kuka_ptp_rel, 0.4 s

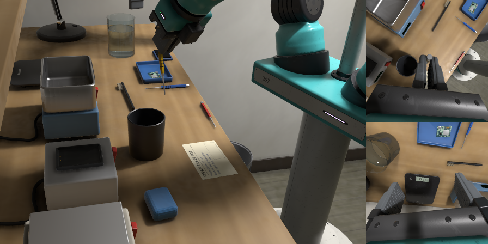R joints -7 24 100 -23 60 20, 598 -288 1062, 0 0 -100, 0 100 0, 94. L joints -15 38 79 16 54 101, 696 71 1074, 11 -58 -81, -99 -12 -4, 7. Camera 1110 751 1358, -49 -71 -50, -84 54 5

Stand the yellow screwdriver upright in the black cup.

L: PTP_REL {A1 1.68, A2 1.08, A3 -3.04, A4 3.86, A5 1.63, A6 -1.26}
L: GRIP(0.3)
